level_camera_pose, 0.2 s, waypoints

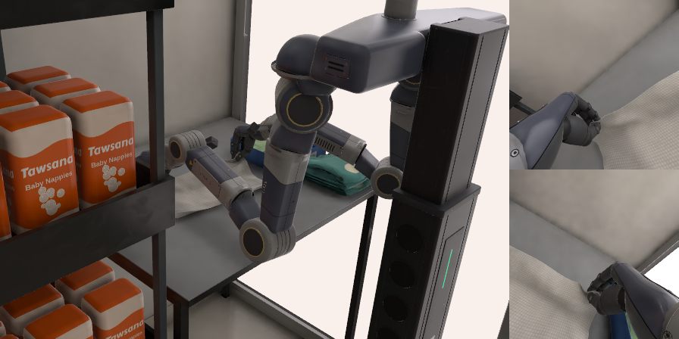R -8 705 1531, -27 96 12, -62 -27 73, 0, tips 16 45 122, 21 56 126, 4 53 125, -13 49 122, -27 51 109. L -223 708 1352, -18 96 21, 64 28 -72, 0, tips 17 -45 122, 22 -56 125, 4 -55 124, -13 -51 122, -27 -53 109. Base. Camera 1560, 2 44 90, 100 -6 0
R498676633473596512438473573000t500500500i500500500m500500500r500500500l500500500 L444677588482596521564528428000t500500500i500500500m500500500r500500500l500500500 B500500500

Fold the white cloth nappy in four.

R497679633479597508437480575000t502516493i499486495m500495498 L443680589486598515565521427000t500489495i498511496m500504498
